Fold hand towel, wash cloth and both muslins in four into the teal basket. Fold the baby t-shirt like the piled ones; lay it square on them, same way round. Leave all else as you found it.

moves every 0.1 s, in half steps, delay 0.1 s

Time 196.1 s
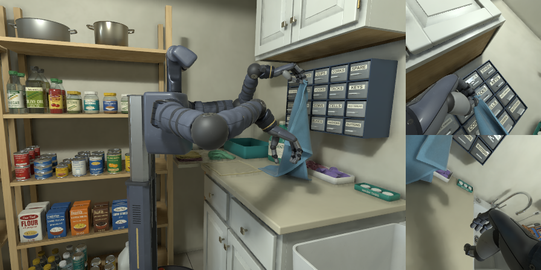C508 R579551462507600497600493500040t515519624i521574625m504575625r487575622l472577609e506517396 L616473523573567485435575514000t516454622i517439627m503447625r487452622l473451609e559503603

L497502456500506500500
L497500474
hold
L498498500
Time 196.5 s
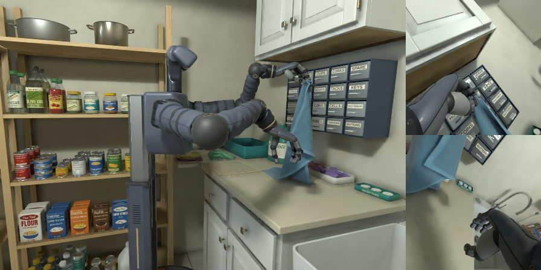C508 R579551461507600497600493500040t515519624i521574625m504575625r487575622l472577609e506517396 L616474515573567482435575516000t516454622i517439627m503447625r487452622l473451609e560503597

hold
hold
hold
hold
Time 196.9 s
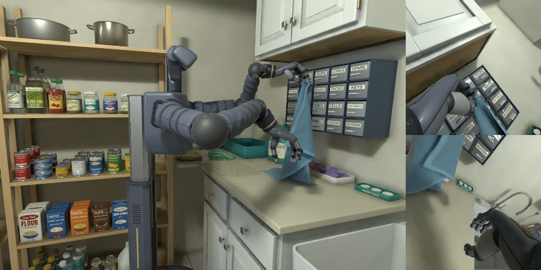C508 R579551462507600497600493500040t515519624i521574625m504575625r487575622l472577609e506517396 L616474515573566482436575516000t516454622i517439627m503447625r487452622l473451609e560503596

hold
hold
hold
hold
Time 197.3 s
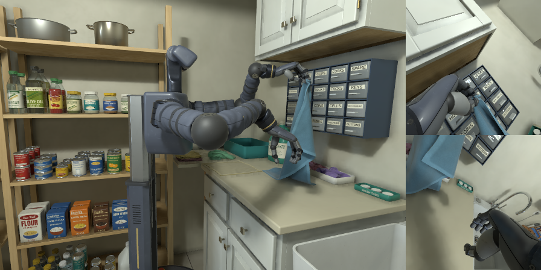C508 R579551462507600497600493500040t515519624i521574625m504575625r487575622l472577609e506517396 L616474515573566482436575516000t516454622i517439627m503447625r487452622l473451609e560503596

hold
hold
hold
hold
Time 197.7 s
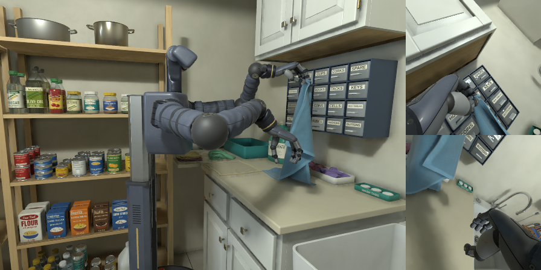C508 R579551462507600497600493500040t515519624i521574625m504575625r487575622l472577609e506517396 L616474515573566482436575516000t516454622i517439627m503447625r487452622l473451609e560503597

hold
hold
hold
hold
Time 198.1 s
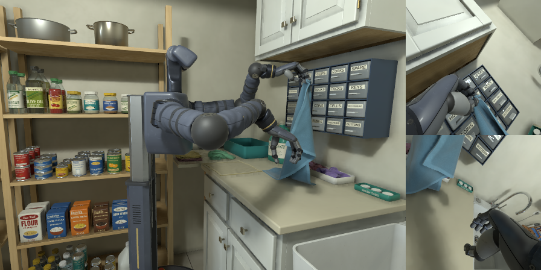C508 R579551462507600497600493500040t515519624i521574625m504575625r487575622l472577609e506517396 L616474515573566482436575516000t516454622i517439627m503447625r487452622l473451609e560503597

hold
hold
hold
hold
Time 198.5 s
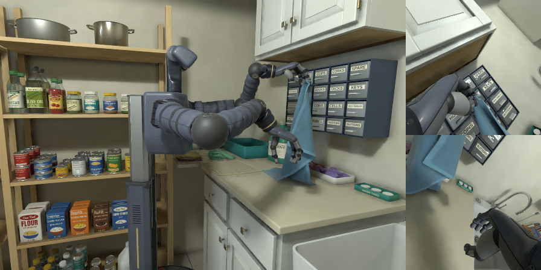C508 R579551462507600497600493500040t515519624i521574625m504575625r487575622l472577609e506517396 L616474515573566482436575516000t516454622i517439627m503447625r487452622l473451609e560503597

hold
hold
hold
hold
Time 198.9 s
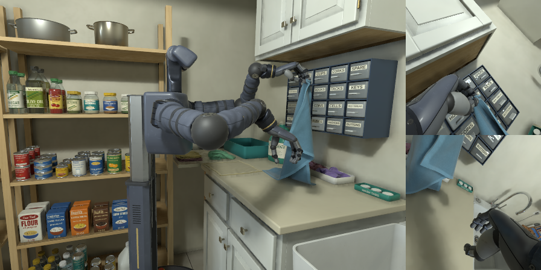C508 R579551462507600497600493500040t515519624i521574625m504575625r487575622l472577609e506517396 L616474515573566482436575516000t516454622i517439627m503447625r487452622l473451609e560503597

hold
hold
hold
R501500490500496500500m500501500r500498500l500498500 L479500497500504502500
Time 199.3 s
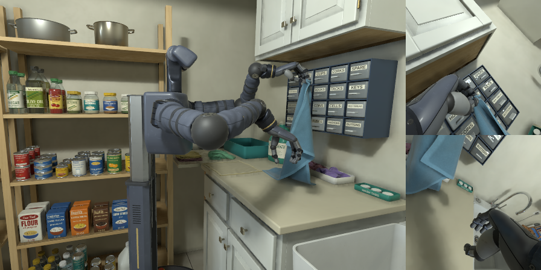C508 R579551462507600497600493500040t515519624i521574625m504575625r487575622l472577609e506517396 L616474515573566482436575516000t516454622i517439627m503447625r487452622l473451609e560503597

R503500479500490502500t500505500i500498500m500499500 L459502491500508504500
R502500471500486504500t500502500m500498500 L446502489500510504500e498492502
R504502471500482504500t500505500i500498500m500499500 L442502487501510506500e499492504
R504502471500482502500t500499500m500498500 L442506491503510506500e499494504
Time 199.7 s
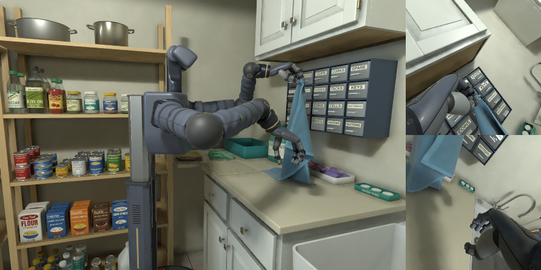C508 R580551457506600498600495508036t515522624i521573625m504574625r487573622l472575609e503517394 L607474513570568479435573520000t516454622i517439627m503447625r487452622l473451609e560502597

R507504473500482502500 L442508491503510506500e500500502
R507504475500480504500 L443510493503512506500e499498506
R505506477500480504500 L441514493501512506500
R506506481500480504500 L443516495501512506500t502478489i502524491m501508496
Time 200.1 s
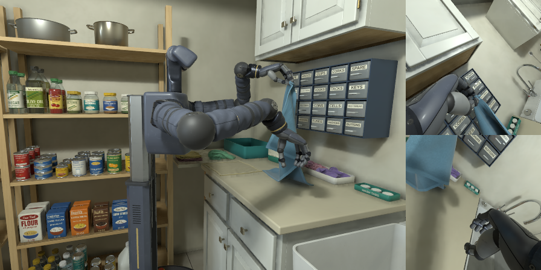C508 R581552451503600499597497523036t515521624i521572625m504572625r487573622l472575609e498516392 L594477511565571474434570527000t516454622i517439627m503447625r487452622l473451609e560502598

R504506485502478504500 L447518497503512506500t502481491i502522492m501507497
R503506492500478504500 L454520500505512507500t502478489i503524491m501508496
R503506496500480502500 L456522501505512509500t501485493i503520493m502506497
R508508501500480502500 L458528503505512511500t499489496i500517494m501504498
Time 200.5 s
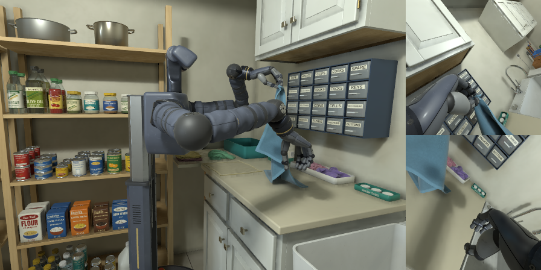C508 R582553449500600500593500538036t515521624i521572625m504572625r487573622l472575609e496517391 L583481510559575470433566534000t520455622i523439628m503448625r487452622l473451609e560503599

R513510504500480500500 L460534503508510515500t497491497i496516495
R517514510500480500500 L464540504510510515500
R524514511500480500500 L467546506510510515500t498487495i499518494m501504498
R528514513500482500500 L469550510508510513500t498490496i499517494r500501500
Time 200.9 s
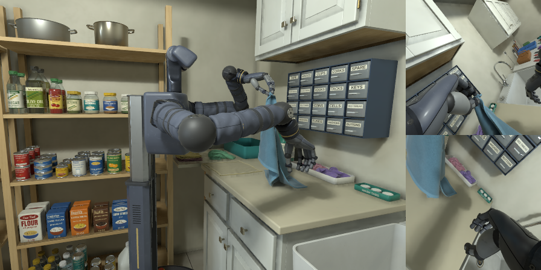C508 R585556450500600500586500551036t515521624i521572625m504572625r487573622l472575609e499518392 L574489511549582470430557543000t519455623i521439628m504448625r487452622l473451609e560505600

R530514514500484500500e530502514 L471552510508510513500e494522517
R528514515500484500500 L475552511508508513500e497522521
R528512517500484500500 L479550513507508511500t498488495
R526514517500486500500 L483550510507508511500t498490496
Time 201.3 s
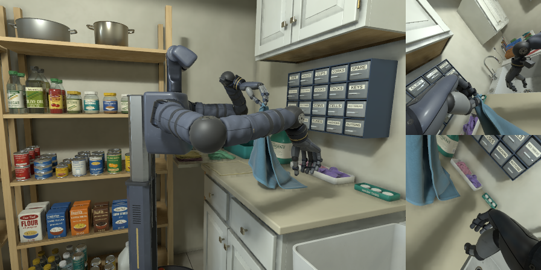C508 R591559453500600500578500562036t515521624i521572625m504572625r487573622l472575609e505519395 L568501513539588472428548551000t519455623i521439628m504448625r487453622l473451609e559510603

R524512515500488498500 L487544510507506509500
R513506508 L493526507
R504502503500498500500
hold
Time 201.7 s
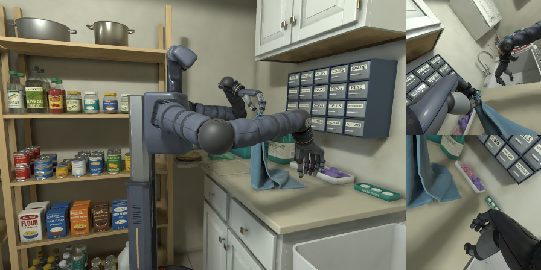C508 R595561456500600500574500567036t515521624i521572625m504572625r487573622l472575609e510521398 L566508515534591474428542555000t519455623i521439628m504448625r487453622l473451609e558515606

L498498498500500502500
hold
hold
hold
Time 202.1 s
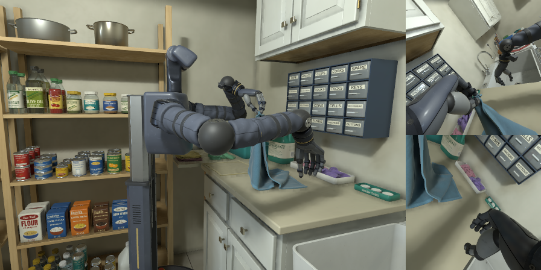C508 R595561456500600500574500567036t515521624i521572625m504572625r487573622l472575609e511521399 L565508515533591474428542555000t519455623i521439628m504448625r487453622l473451609e558515606

R504500520500494500500
R513500539500490500500
R518502550500486500500 L500500502
R521506552500484500500
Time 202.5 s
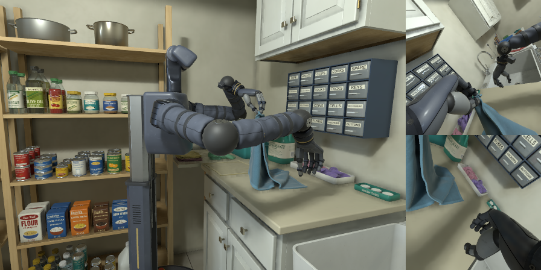C508 R597561461500600500570500571036t515521624i521572625m504572625r487573622l472575609e514522401 L565508514533591474428542555000t519455623i521439628m504448625r487453622l473451609e558515606

R521508556500484500500
R519510556500484500500
R519514558500482500500
R521518558500482500500e539504539
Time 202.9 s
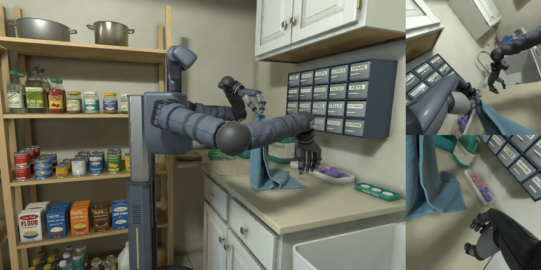C508 R602563473500600500561500579036t515521624i521572625m504572625r487573622l472575609e523524408 L565508515533591474428542555000t519455623i521439628m504448625r487453622l473451609e558515606

R524520560500482498500
R523520558500482498500
R521524558500480500500
R521526556500480500500
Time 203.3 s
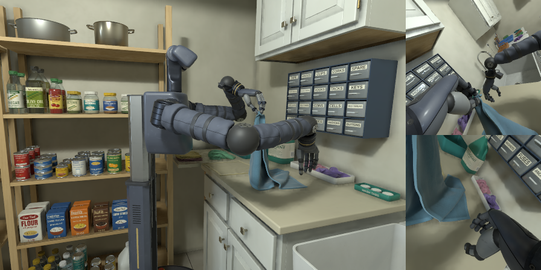C508 R607568485500600500549500587036t515521624i521572625m504572625r487573622l472575609e531525417 L565508515533591474428542555000t519455623i521439628m504448625r487453622l473451609e558515606

R521528554500480500500
R521528552500482500500
R518528550502482498500
R518528548502484498500
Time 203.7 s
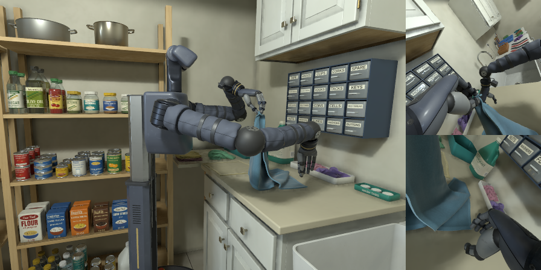C508 R611574497499600500536500593036t515521624i521572625m504572625r487573622l472575609e539529429 L565508515533591474428542555000t519455623i521439628m504448625r487453622l473451609e558515606

R517532542500490500500
R515536538500492500500
R513540537500494500500
R512538533500496498500
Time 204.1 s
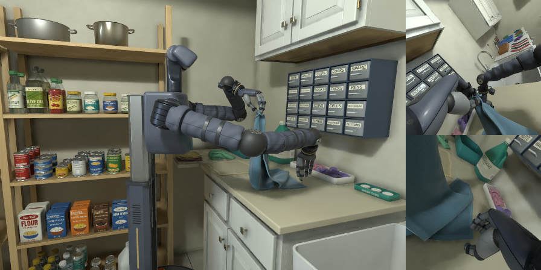C508 R615581506499600500528500596036t515521624i521572625m504572625r487573622l472575609e543532441 L565508515533591474428542555000t519455623i521439628m504448625r487453622l473451609e558515606

R514536529500496498500
R511534523500496500500
R506522515500496500500
hold
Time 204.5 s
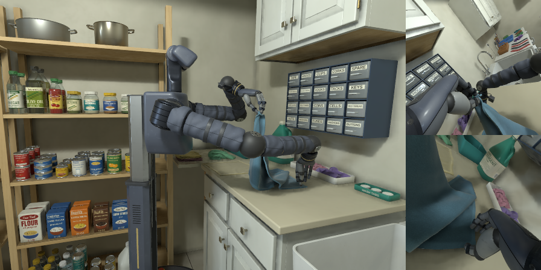C508 R617589512499600500525500597036t515521624i521572625m504572625r487573622l472575609e545535450 L565508515533591474428542555000t519455623i521439628m504448625r487453622l473451609e558515606

hold
hold
hold
hold
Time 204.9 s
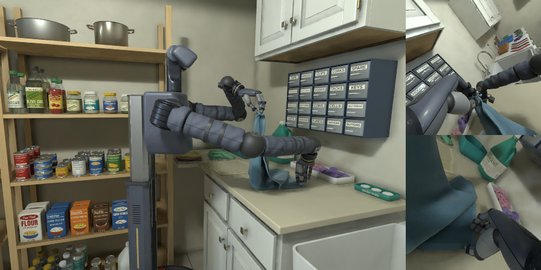C508 R617589512500600500524500597036t515521624i521572625m504572625r487573622l472575609e545535452 L565508515533591474428542555000t519455623i521439628m504448625r487453622l473451609e558515606

R500502500
R500504500
hold
R498502500
R498504500
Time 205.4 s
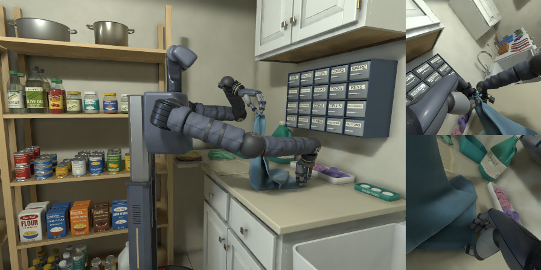C508 R617590512500600500524500597036t515521624i521572625m504572625r487573622l472575609e545536452 L565508515533591474428542555000t519455623i521439628m504448625r487453622l473451609e558515606

R500504498
R500504500
R500504500
R500504500
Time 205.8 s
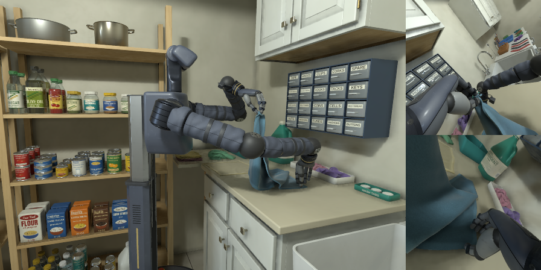C508 R617591512500600500524500597036t515521624i521572625m504572625r487573622l472575609e545536452 L565508515533591474428542555000t519455623i521439628m504448625r487453622l473451609e558515606

R500504500i500501500
hold
R500506500m499501501
Rt500499501
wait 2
Ri500501501
Rm500502501
hold
Rt500505500i500496500m500496500r500495500l500495500
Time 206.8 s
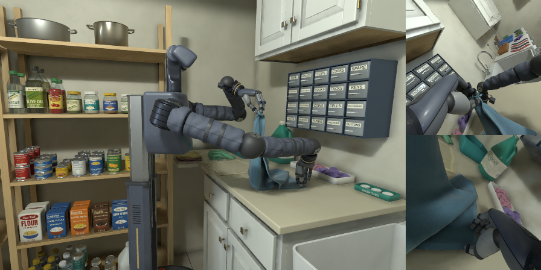C508 R617591512500600500524500597036t515521625i521572626m504572625r487573622l472575609e545536452 L565508515533591474428542555000t519455623i521439628m504448625r487453622l473451609e558515606

Rt500506500i500494500m500495500r500494500l500494500
Rt500506500i500493500m500494500r500494500l500494500
R498508498t500506500i500493500m500495500r500494500l500495500
Rt500506500i500493500m500495500r500494500l500495500
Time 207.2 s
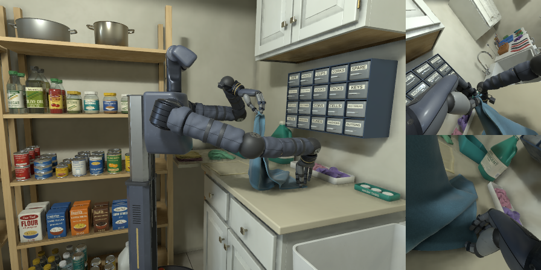C508 R617591513500600500524500597026t515526625i521567626m504567625r487567622l472569609e545536452 L565508515533591474428542555000t519455623i521439628m504448625r487453622l473451609e558515606

Rt500506500i500493500m500495500r500494499l500495500
R500508498t500506499i500492499m500495500r500494499l500495500
Rt500507499i500492499m500495500r500494500l500495500
Ri500493499m500495500l500495500
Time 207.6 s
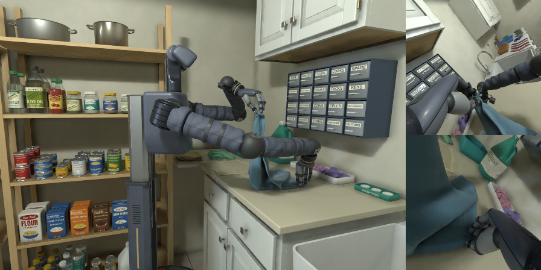C508 R617591513500600500524500597012t515533625i521558626m504560625r487559621l472562609e545536452 L565508515533591474428542555000t519455623i521439628m504448625r487453622l473451609e558515606

Rt500504500i500494500m500495500r501495500l501495500
Rt500504500i500494500m500495500r501494500l501495500
Rt500505500i500494499m500495500r500494500l500495500
Rt500506500i500493498m500495500r500495500l500496500
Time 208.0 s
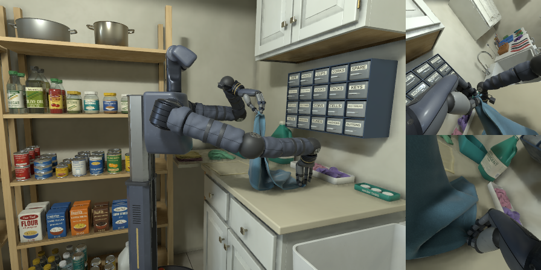C508 R617591513500600500524500597003t515536625i521553626m504554625r488552622l473556609e545536452 L565508515533591474428542555000t519455623i521439628m504448625r487453622l473451609e558515606

Rt500508499i500497499m500495500r500495500l500495500
Rt500503499m500494500l500495500
R500508498t501511497i499493498m500498499
Rt503524491i499486495m501495497
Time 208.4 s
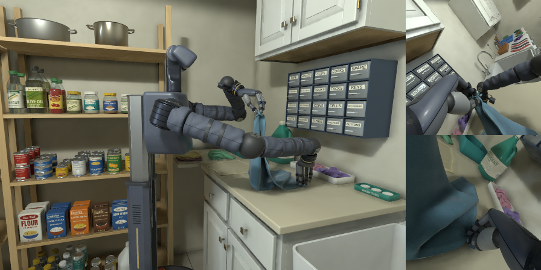C508 R617591513500600500524500597000t514536626i521552626m503550626r488547622l472550609e545536452 L565508515533591474428542555000t519455623i521439628m504448625r487453622l473451609e558515606

Rt504535484i498481491m501492494
Rt505537482i497479491
Rm501490495
R500506498
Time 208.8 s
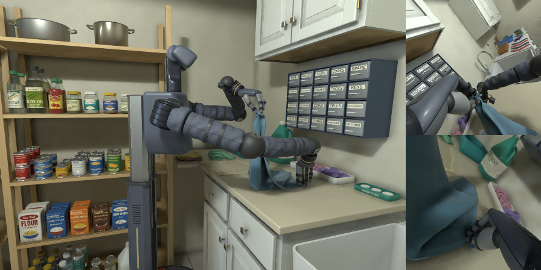C508 R617591512500600500524500597000t514539625i522551626m503551625r488546622l472549609e545536452 L565508515533591474428542555000t519455623i521439628m504448625r487453622l473451609e558515606

hold
hold
Rt505536482
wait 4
R498488496500504500500 L504506503500496500500
R497466494500508500500 L509512507502492502500
R497452490500508500500t505529485 L509516511504490503500
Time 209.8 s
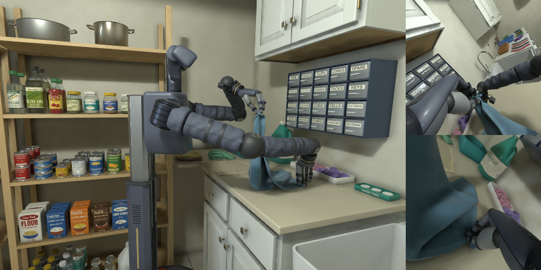C508 R617590512500600500525500597000t514546623i521548625m503550626r488546622l472549609e545536451 L566509515533591475427542554000t519455623i521439628m504448625r487453622l473451609e558515606

R495446491500508500500i497483492 L508516513504488503500
R494444487500510500500 L508518513502488504500
R496444484500510500500 L508518515503488506500
R496446482500510500500t502494502i499503501m501501500r500504500l500504500 L508518517505488505500
